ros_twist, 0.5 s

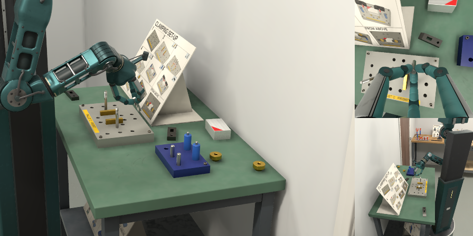R 116 284 122, 7 46 -89, 57 -75 -34, 6, tips 0 -12 151, 10 6 150, -9 5 150. Base. Camera 1321 -997 787, -58 72 -38, 77 64 3

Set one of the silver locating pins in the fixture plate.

twist: {linear: {x: -0.185, y: 0.055, z: -0.016}, angular: {x: -0.66, y: 0.09, z: 0.21}}
gripper: {position: 0.006}
thumb: {thumb_x: 0.000, thumb_y: 0.000, thumb_z: 0.000}
index: {index_x: 0.000, index_y: 0.000, index_z: 0.000}
middle: {middle_x: 0.000, middle_y: 0.000, middle_z: 0.000}
cmd_vel: {linear: {x: 0.000, y: 0.000}, angular: {z: 0.000}}
